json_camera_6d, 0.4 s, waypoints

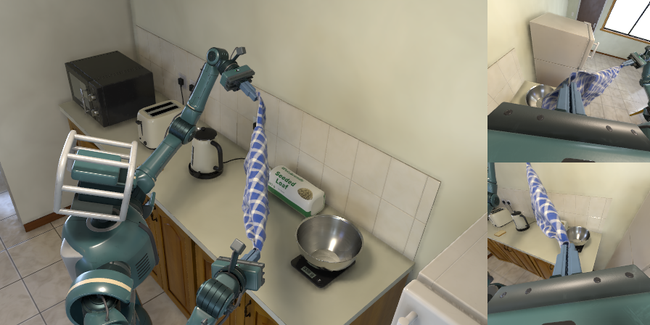R 25 226 1057, 40 -21 89, 92 6 -39, 2. L 38 -219 1445, 62 71 -34, -74 38 -56, 2. Camera 1321, 2 -82 -57
{"right": {"position": [0.025, 0.226, 1.057], "rotation": [-0.027, -0.975, -0.220, 0.918, 0.063, -0.392], "gripper": 0.002}, "left": {"position": [0.038, -0.219, 1.445], "rotation": [0.264, -0.597, -0.757, -0.742, 0.376, -0.555], "gripper": 0.002}}

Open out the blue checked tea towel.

{"right": {"position": [0.026, 0.273, 1.109], "rotation": [-0.167, -0.768, -0.618, 0.939, 0.066, -0.336], "gripper": 0.000}, "left": {"position": [0.039, -0.269, 1.343], "rotation": [0.178, -0.707, -0.684, -0.659, 0.431, -0.617], "gripper": 0.000}}
